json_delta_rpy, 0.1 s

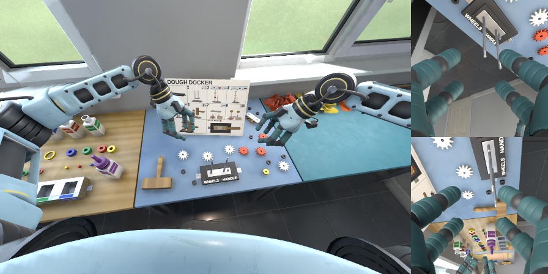R 422 -180 296, 0 42 -91, -100 0 0, 34, tips 19 -25 131, 19 25 131, -19 26 131, -19 -25 131. L 423 100 293, -21 -37 -91, 87 -50 0, 36, tips 19 26 131, 19 -26 131, -19 -25 131, -19 25 131. Base. Camera 124 5 703, 56 4 -83, 6 -100 0

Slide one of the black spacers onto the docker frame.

{"left": {"grip": 0.31}, "base": {"forward": 6.2, "left": -19.1, "turn_left": 3.2}}
